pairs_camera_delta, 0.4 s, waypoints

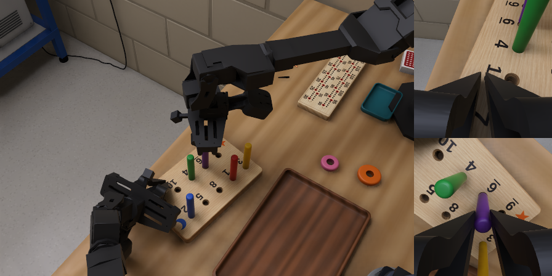R -2 14 824, 1 58 81, -4 -81 58, 13. L -88 96 848, 36 -17 92, 87 43 -26, 4. Camera 771, -1 -59 -81

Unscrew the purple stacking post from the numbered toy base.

R: position x=+0 y=+0 z=+0 rotation rx=+0.0 ry=-2.2 rz=-3.1 grip=-9 | L: position x=+0 y=+1 z=-1 grip=+1
